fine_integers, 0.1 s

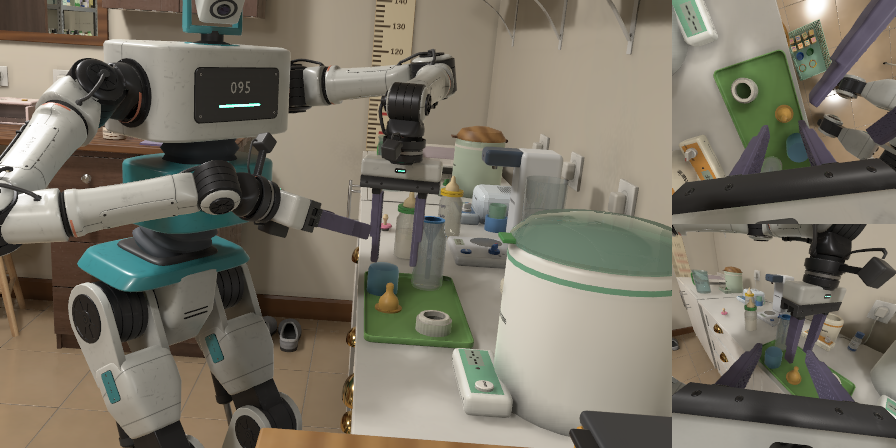R 408 -3 152, 16 93 -32, 99 -17 0, 80. L 464 69 97, -1 1 -100, -87 -49 1, 54. Base. Camera 1126 -909 453, -61 75 -25, 77 64 6
40812,-253,15243,-15909,-13438,-11351,8038,46447,6874,9713,-27074,15891,254,5421,0,0,0

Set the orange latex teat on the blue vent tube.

40802,-237,15253,-15900,-13440,-11353,8038,46575,6194,7713,-27235,15682,24,5421,0,1,1
